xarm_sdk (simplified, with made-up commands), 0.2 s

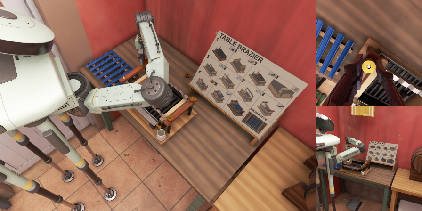R 606 140 168, 0 0 -100, 76 -65 0, 25. Base. Camera 281 -621 1022, 25 48 -84, 89 -46 0
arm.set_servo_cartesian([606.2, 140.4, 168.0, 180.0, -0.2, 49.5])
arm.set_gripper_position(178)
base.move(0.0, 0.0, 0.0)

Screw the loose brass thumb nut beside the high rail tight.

arm.set_servo_cartesian([604.8, 140.1, 169.0, 180.0, -0.2, 20.5])
arm.set_gripper_position(114)
base.move(0.0, -0.2, 0.0)
